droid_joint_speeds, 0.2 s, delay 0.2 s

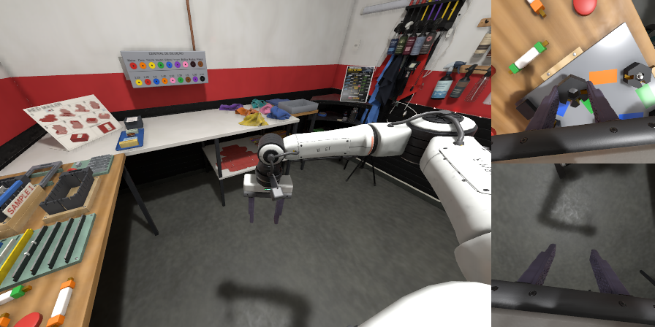R joints 99 53 -107 111 -88 79 -94, 430 -240 95, 0 0 -100, 48 88 0, 68. L joints 61 112 -77 127 -90 73 -12, 246 475 85, 0 0 -100, -47 -89 0, 51. Torso joints 397. Base. Head -26 34. Camera 150 -38 544, 74 -36 -56, -43 -90 0

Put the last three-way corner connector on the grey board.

[0.00, 0.00, 0.00, 0.00, 0.00, 0.00, 0.00, 0.47, -0.01, 0.00, -0.01, 0.00, -0.02, -0.02, 0.01, 0.68, 0.000, 0.000, 0.000, 0.00, 0.00, 0.00]
